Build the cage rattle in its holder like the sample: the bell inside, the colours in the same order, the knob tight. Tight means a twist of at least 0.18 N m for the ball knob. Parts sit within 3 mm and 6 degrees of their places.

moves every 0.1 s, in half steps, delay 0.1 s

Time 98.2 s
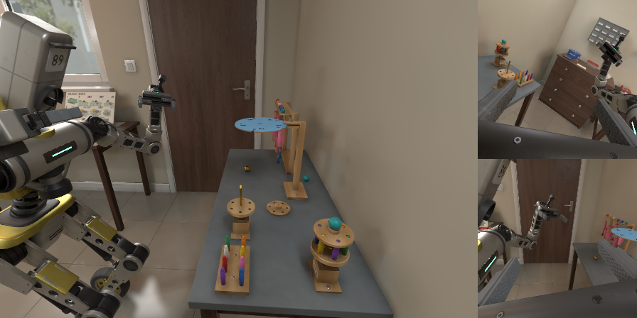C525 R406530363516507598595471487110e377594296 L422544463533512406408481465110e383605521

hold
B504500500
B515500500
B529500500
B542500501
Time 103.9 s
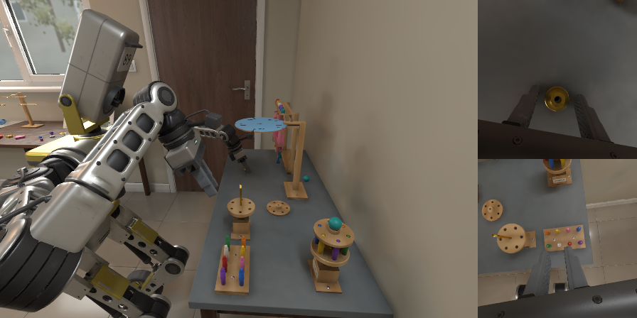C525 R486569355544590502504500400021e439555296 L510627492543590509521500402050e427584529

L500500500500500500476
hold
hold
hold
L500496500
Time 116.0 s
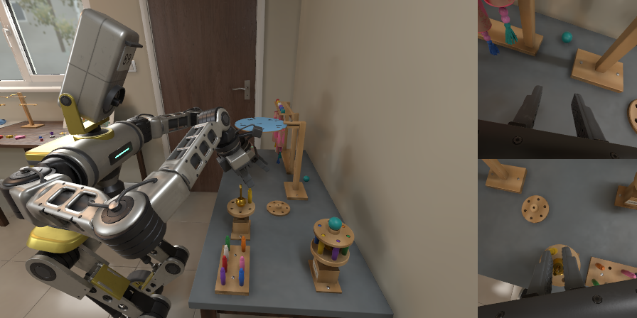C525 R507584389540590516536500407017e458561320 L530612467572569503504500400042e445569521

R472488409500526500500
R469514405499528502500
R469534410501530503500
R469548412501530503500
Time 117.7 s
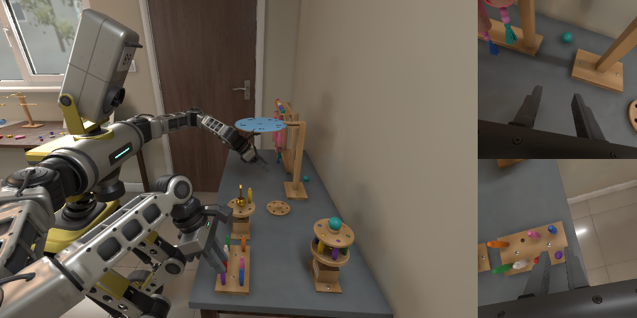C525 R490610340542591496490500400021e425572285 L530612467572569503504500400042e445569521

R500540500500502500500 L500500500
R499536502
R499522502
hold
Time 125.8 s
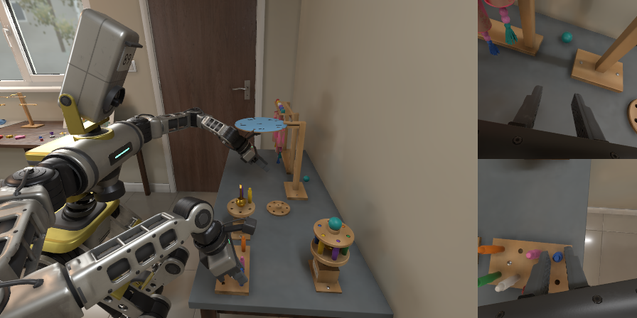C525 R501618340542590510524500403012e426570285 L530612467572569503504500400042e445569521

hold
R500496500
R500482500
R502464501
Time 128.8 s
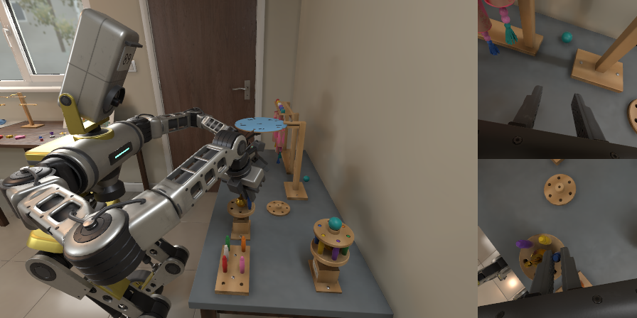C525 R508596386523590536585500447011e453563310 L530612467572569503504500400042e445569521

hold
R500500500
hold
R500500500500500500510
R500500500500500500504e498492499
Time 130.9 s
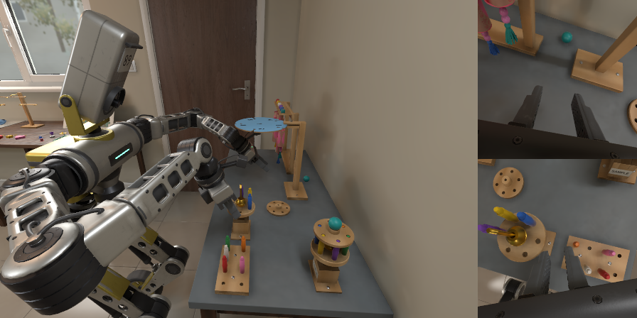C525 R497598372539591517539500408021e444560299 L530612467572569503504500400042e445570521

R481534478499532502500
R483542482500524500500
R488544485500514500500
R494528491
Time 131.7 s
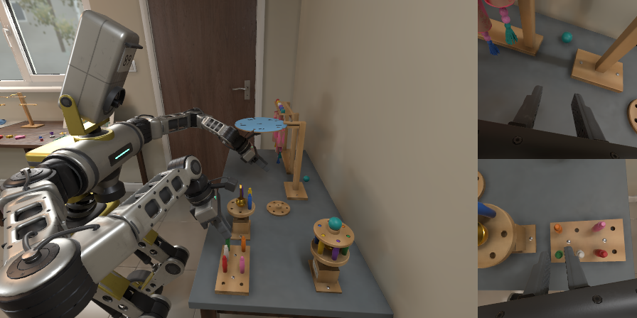C525 R492610366542591505511500401021e441565297 L530612467572569503504500400042e445570521

R502534501e502510501
R500540500e502510501
R500534500
R500524500
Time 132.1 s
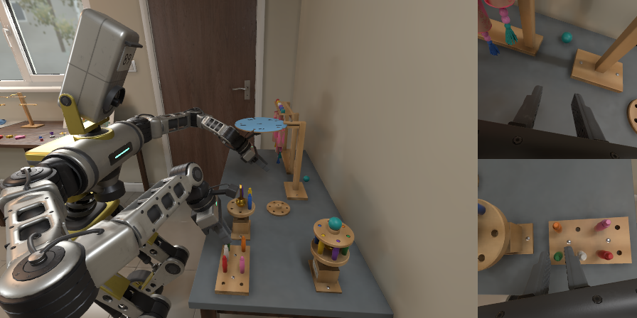C525 R492615366542591505511500401021e442566297 L530612467572569503504500400042e445569521

hold
hold
R500498500500500500479
hold
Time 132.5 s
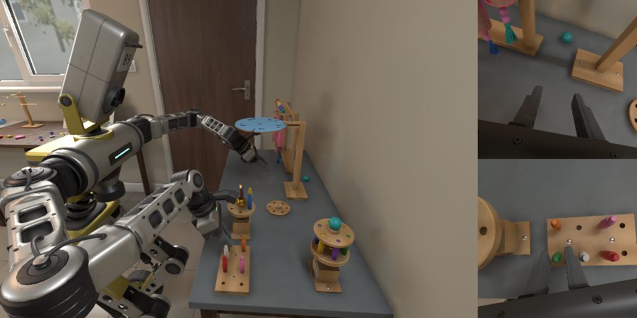C525 R492618366542591505511500401021e441568297 L530612467572569503504500400042e445569521

R500500500
hold
R500498500
R500482500
R499464502
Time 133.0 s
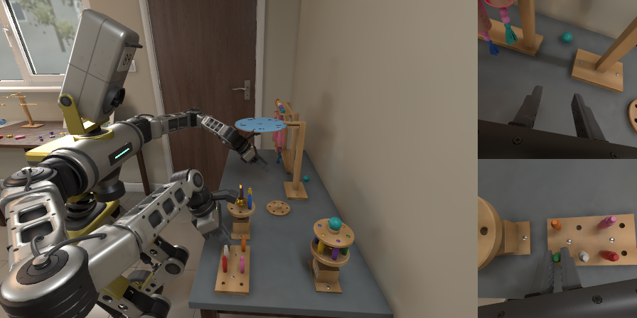C525 R492618366542591505511500401011e441568297 L530612467572569503504500400042e445569521

R500446507500498500500
R502432518500496500500
R506426535500490500500
R506428549499484502500
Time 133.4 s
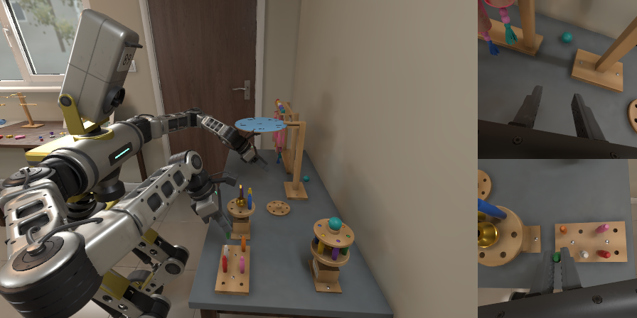C525 R492605369542591506514500401011e443563298 L530612467572569503504500400042e445569521

R507436562500482500500
R507446572500482500500
R507462579500484500500e538472562
R509480580500488500500e536478562
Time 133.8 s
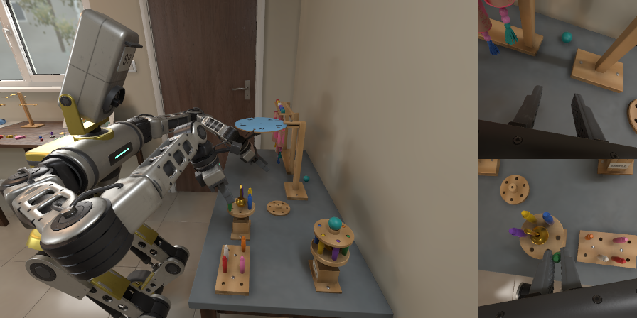C525 R494593381540591510525500403011e450556308 L530612467572569503504500400042e445569521

R506504559501492498500e525494545
R504522534
R501520513
hold
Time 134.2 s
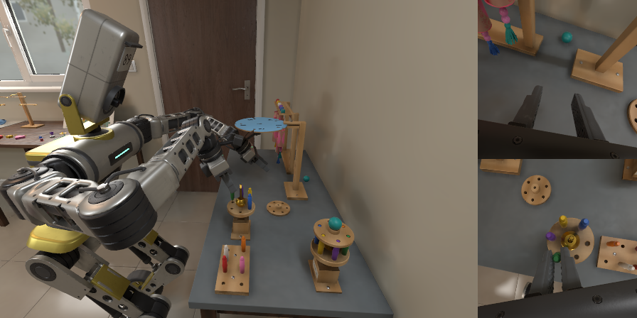C525 R495593394540591513531500405011e456554318 L530612467572569503504500400042e445569521

hold
hold
R500506500
R500512500
R500518500
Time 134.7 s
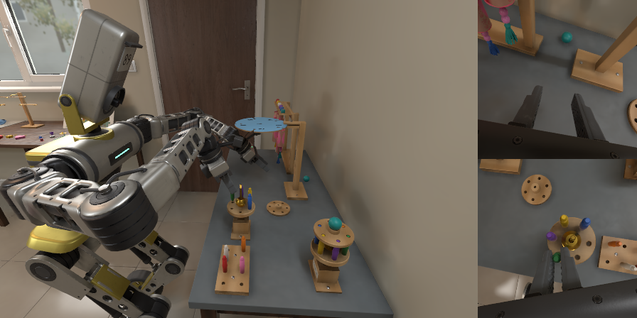C525 R495594394540591513531500405011e456555318 L530612467572569503504500400042e445569521

R500518500
hold
R500502500
hold
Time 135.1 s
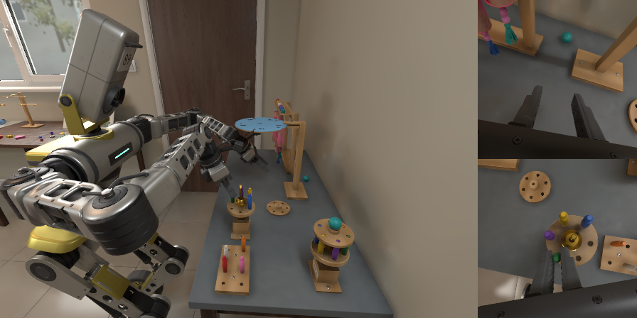C525 R495597394540591513531500405011e456556317 L530612467572569503504500400042e445569521

hold
R500500500499500502510
R500500500499500502505
R500500500500500500500
hold
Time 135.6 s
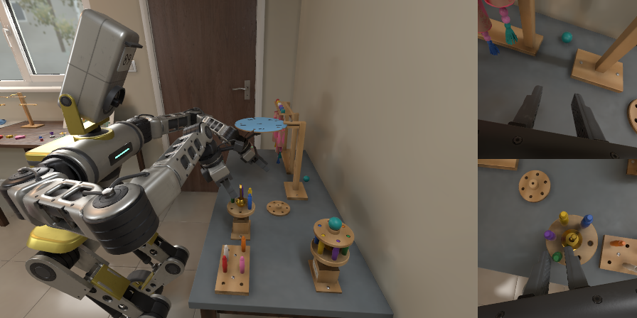C525 R495597394539591513531500405017e456556318 L530612467572569503504500400042e445569521

R497488498
R487466494
R478452471500504500505
R474454437500510500500
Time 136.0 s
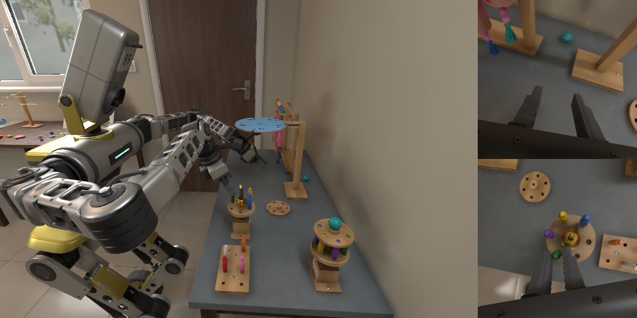C525 R494594394540591513531500405016e456555317 L530612467572569503504500400042e445569521

R479474412500516500500
R488506398500518500500
R498532395500520500500
R503546398499520502500
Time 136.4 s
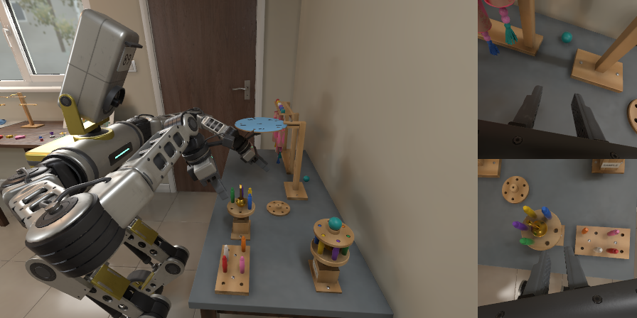C525 R490589377541591509521500402021e447554304 L530612467572569503504500400042e445569521

R504556407499518502500e442528442
R507566413500514500500
R506566430500510500500
R504560455
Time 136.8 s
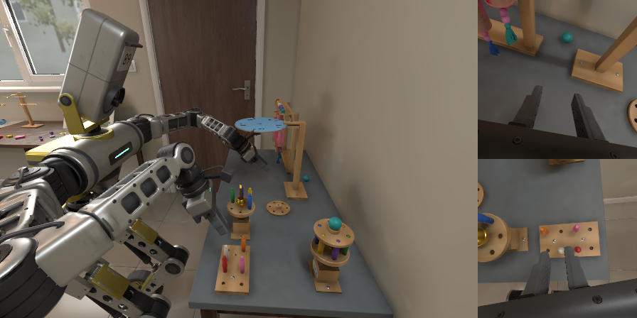C525 R490599358542591504509500400021e434561291 L530612467572569503504500400042e444569521

R503542478
R501520491
hold
hold
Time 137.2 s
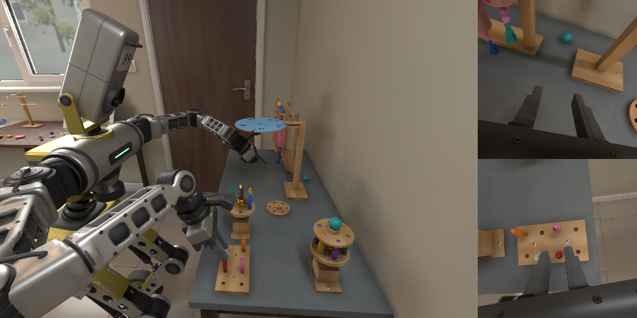C525 R491610349542591503506500400021e429565287 L530612467572569503504500400042e445569521

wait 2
R500516500
R502532501
R500540500
R500536500
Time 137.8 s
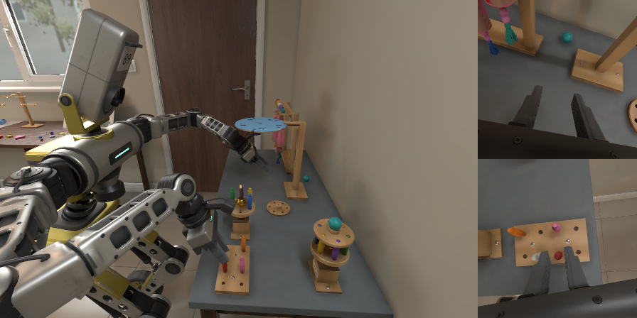C525 R491613349542591503506500400021e429567287 L530612467572569503504500400042e445569521

R500522500
hold
hold
R499500502500500500479
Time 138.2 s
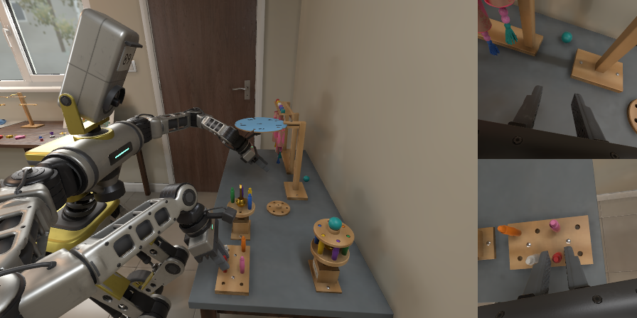C525 R491618349542591503506500400021e429569287 L530612467572569503504500400042e445569521

hold
R500500500
hold
R500498500
R500484500
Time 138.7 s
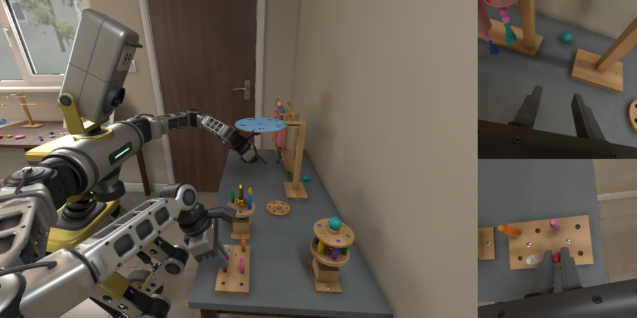C525 R491618349542591503506500400011e429569287 L530612467572569503504500400042e445569521

R501464503
R504446515500498500500
R509434530e528468519
R516432549500494500500e542464530
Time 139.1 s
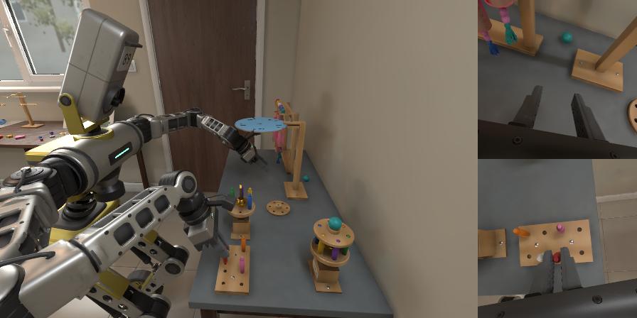C525 R492609352542591503507500400011e430566288 L530612467572569503504500400042e445569521

R520434564500490500500e552466542
R523442573500490500500e557468552
R524448579500490500500
R524460583500490500500
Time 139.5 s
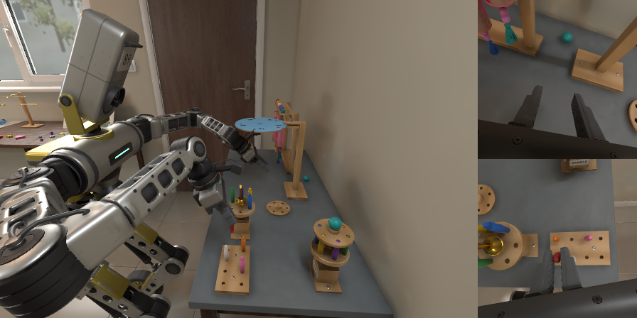C525 R496596366541591506513500401011e441559297 L530612467572569503504500400042e445569521

R525472582500492500500
R518498563
R512518539501498498500
R506518516
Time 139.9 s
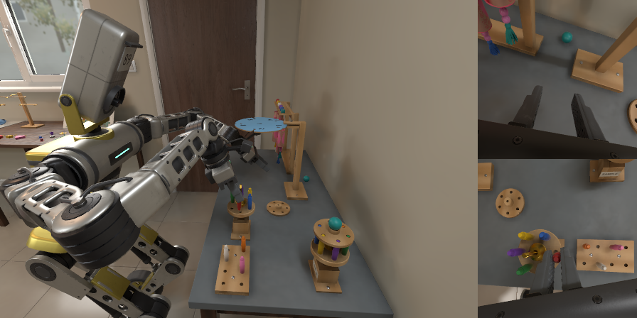C525 R501592381541591507518500402011e452555310 L530612468572569503504500400042e445569521

R502506504
hold
hold
R500506500
R500512500
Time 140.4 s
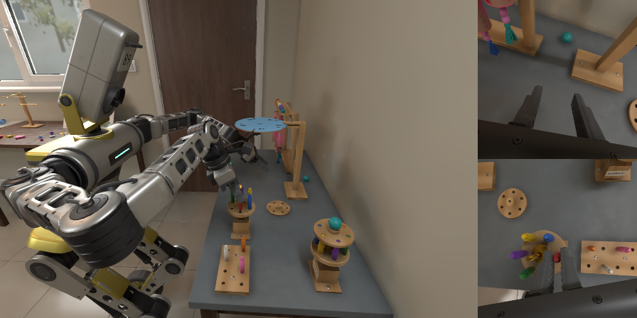C525 R501594382541591508518500402011e453556312 L530612467572569503504500400042e445569521

R500516500
R500516500
R500512500
hold
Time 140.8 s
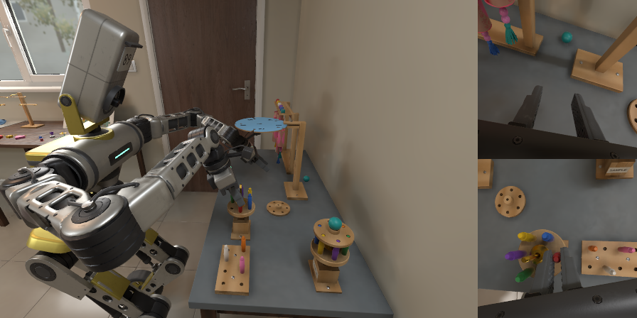C525 R501597382541591508518500402011e453557311 L530612467572569503504500400042e445569521

hold
hold
R500502500500500500510
R500502500500500500505
hold
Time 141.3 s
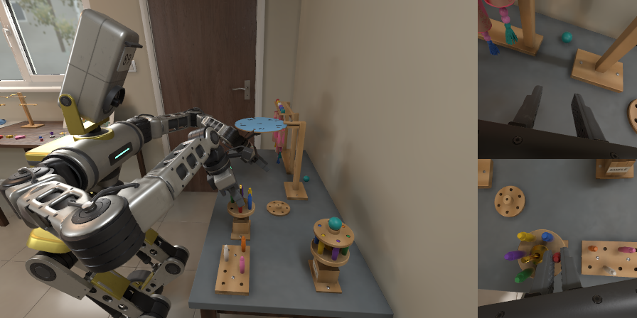C525 R501597382541591508518500402021e453558311 L530612467572569503504500400042e445569521

hold
R500494500
R501476498
R502454494
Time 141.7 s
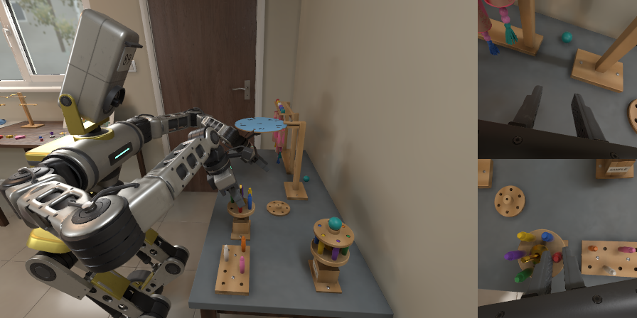C525 R501596382541591508518500402016e453558311 L530612467572569503504500400042e445569521

R503442478
R505448460500500500505
R507500447
R506556444
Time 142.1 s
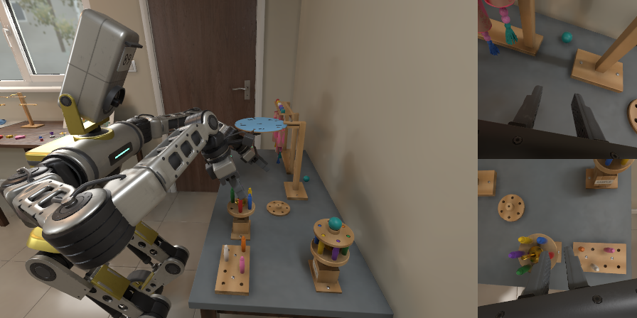C525 R502586376542591508518500402021e450553309 L530612467572569503504500400042e445569521

R505588453
R503590463e478542468
R501578477e484530480
R502558487
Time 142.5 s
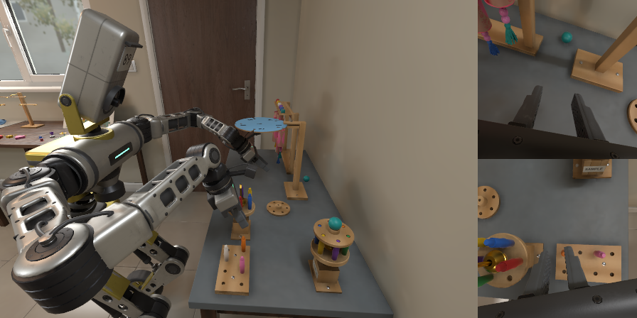C525 R503604367541591508518500402021e445562301 L530612467572569503504500400042e445569521

R502532494
hold
hold
hold
hold
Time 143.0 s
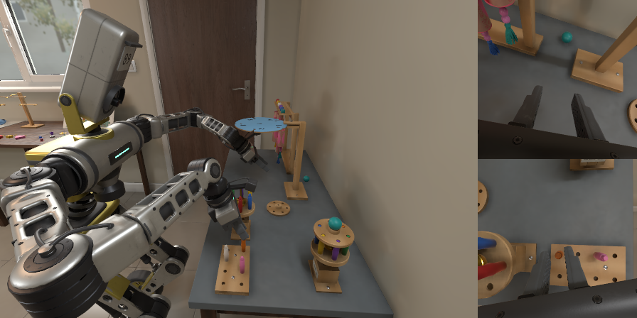C525 R503610365541591508518500402021e444565299 L530612467572569503504500400042e445569521

R500516500
R499532502
R499540502
R500536500
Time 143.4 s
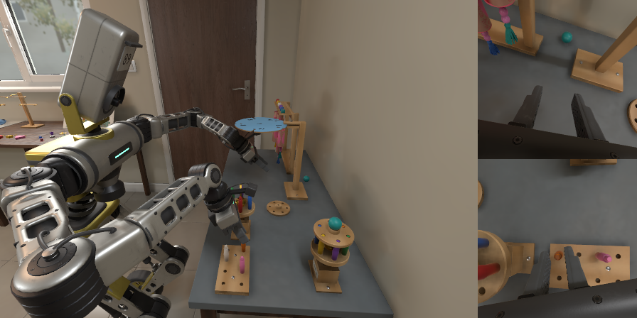C525 R503614366541591508518500402021e444566299 L530612467572569503504500400042e445569521

R500522500
R500508500
hold
R500500500501500498479
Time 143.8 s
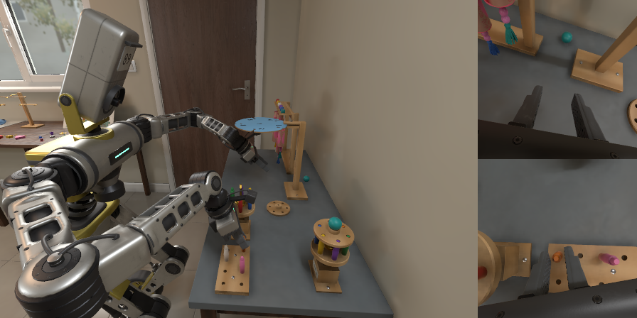C525 R503618366541591508518500402021e444569299 L530612467572569503504500400042e445569521

hold
R500500500
hold
R500498500
R500482500
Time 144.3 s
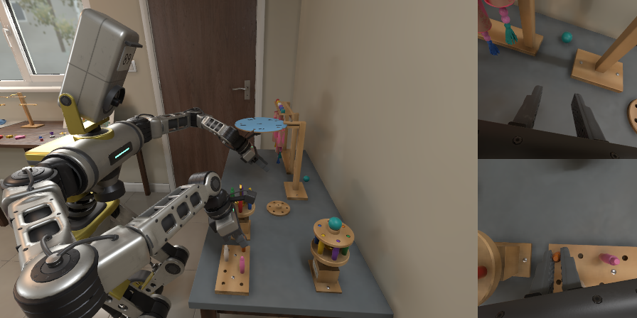C525 R503618366542590508518500402011e443569299 L530612467572569503504500400042e445569521

R497464501
R482444505
R468430512497498501500
R466422530497494501500
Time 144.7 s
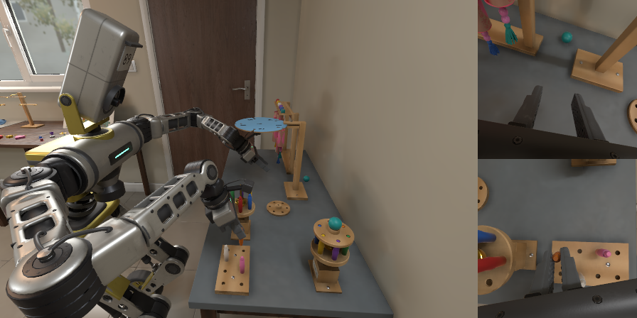C525 R500609366542590508519500402011e443566299 L530612467572569503504500400042e445569521

R473422552500490500500e519454525
R481430572502490501500
R487446578500492500500
R494482563500496500500
